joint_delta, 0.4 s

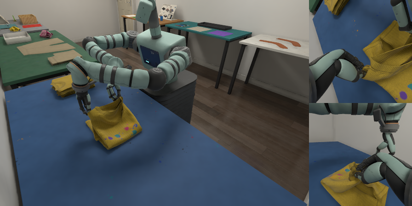R joints 105 31 -83 109 44 -58 137, 482 180 130, 0 64 -77, 93 28 24, 0, tips 14 39 102, 19 49 106, 4 45 105. L joints 95 48 -58 69 123 -110 -4, 633 186 128, 1 47 -88, -20 87 46, 0, tips 11 -37 102, 17 -45 105, 3 -45 104. Torso joints 150. Base. Camera 785 815 582, -53 -63 -57, -77 64 0

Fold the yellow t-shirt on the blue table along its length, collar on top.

R494511503512493499502500t502523487i498480491m500491495 L505494494499500496508500t505477487i499518491m502508496 B500500500
